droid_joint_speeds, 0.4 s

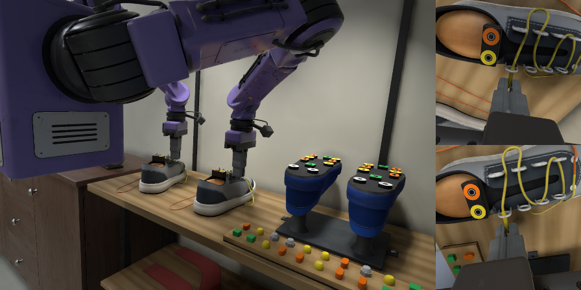R joints 115 36 52 102 -51 -76 -16, 500 -159 914, 0 0 -100, 100 5 0, 4. L joints 138 -9 14 98 7 -46 145, 503 116 915, 0 0 -100, 92 39 0, 4. Torso joints 753. Base. Camera -131 -578 1124, 77 61 -17, 63 -78 5

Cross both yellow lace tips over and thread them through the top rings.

[0.30, 0.14, -0.41, 0.30, -0.03, 0.10, 1.22, 1.00, -0.16, 0.11, 0.36, -0.03, -0.38, 0.07, -0.85, 1.00, 0.000, 0.000, 0.000, 0.000]
